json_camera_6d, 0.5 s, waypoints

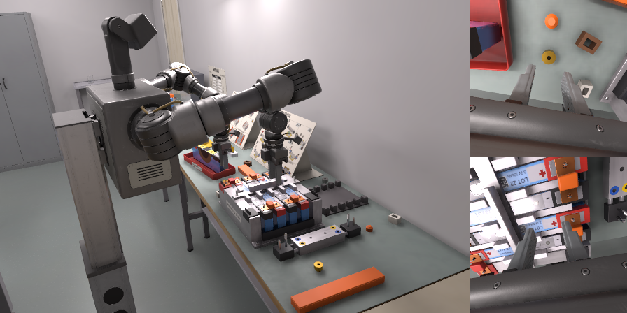R 142 75 1300, 8 93 36, 36 31 -88, 38. L -50 38 1691, 8 93 36, 36 31 -88, 38. Base. Camera 726, -8 -93 -36
{"right": {"position": [0.142, 0.075, 1.300], "rotation": [0.930, -0.195, 0.311, 0.359, 0.311, -0.880], "gripper": 0.038}, "left": {"position": [-0.050, 0.038, 1.691], "rotation": [0.929, -0.198, 0.313, 0.362, 0.306, -0.880], "gripper": 0.038}, "base": [0.000, 0.000, 0.000]}

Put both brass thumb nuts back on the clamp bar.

{"right": {"position": [0.214, 0.157, 1.119], "rotation": [0.930, -0.192, 0.312, 0.359, 0.308, -0.881], "gripper": 0.038}, "left": {"position": [-0.051, 0.038, 1.690], "rotation": [0.929, -0.199, 0.313, 0.363, 0.307, -0.880], "gripper": 0.038}, "base": [0.000, 0.000, 0.000]}
